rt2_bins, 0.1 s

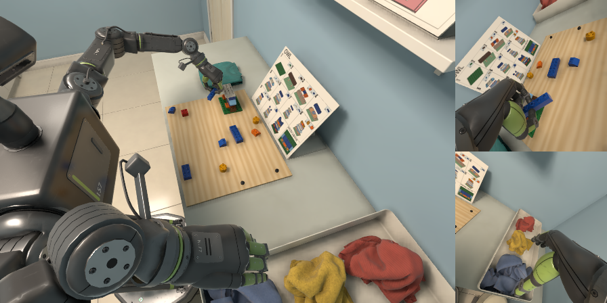R 370 -261 414, 0 0 -100, 100 0 0, 96, tips 15 -12 123, 21 106 124, 4 106 125, -13 107 122, -28 104 102. L 434 511 128, 0 0 -100, -84 55 0, 4, tips 17 -33 106, 19 -59 109, 6 -45 63, -10 -43 56, -22 -42 51. Base. Camera 377 -349 820, 7 59 -80, 99 -16 -3

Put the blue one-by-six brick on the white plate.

0 128 128 128 128 128 128 0 128 128 128 128 128 128 128 128 128 128 128 128 128 128 128 138 133 129 127 129 142 255 128 128 128 128 128 128 128 128 128 128 128 128 128 128 128 128 128 128
